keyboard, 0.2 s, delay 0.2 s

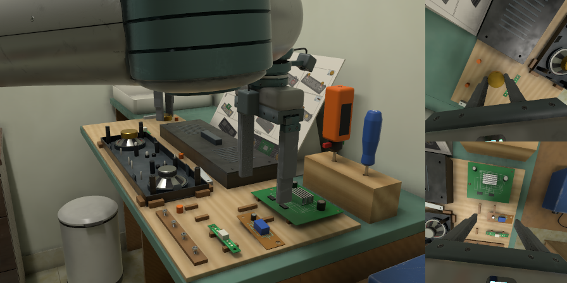R 85 273 621, 0 100 0, 44 0 -90, 106. L -154 312 1240, 0 100 0, -45 0 -89, 45. Base. Camera 1167, 0 31 95, 100 1 0

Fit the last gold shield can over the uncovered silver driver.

L> d6 s46 q1 x10
